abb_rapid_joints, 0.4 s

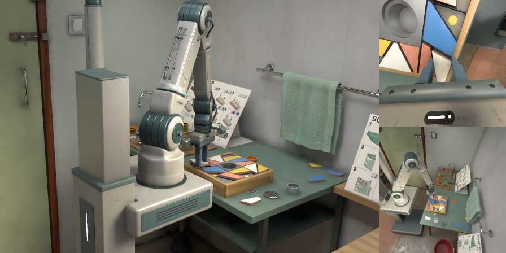R joints -19 26 5 137 -7 18 -74, 370 135 78, 0 0 -100, -97 -26 0, 36. Torso joints 506. Base. Camera -771 -1030 717, 65 70 -29, 74 -67 3
MoveAbsJ [-19.3,25.5,4.9,137.2,-7.3,17.5,-74.4], vmax, fine, tool0;
g_MoveTo 36.1;
Set_torso [506.4];
Set_base [0.0,0.0,0.0];

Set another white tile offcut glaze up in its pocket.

MoveAbsJ [-19.7,26.9,4.4,137.1,-7.5,16.2,-73.9], vmax, fine, tool0;
g_MoveTo 32.5;
Set_base [0.1,0.0,0.0];
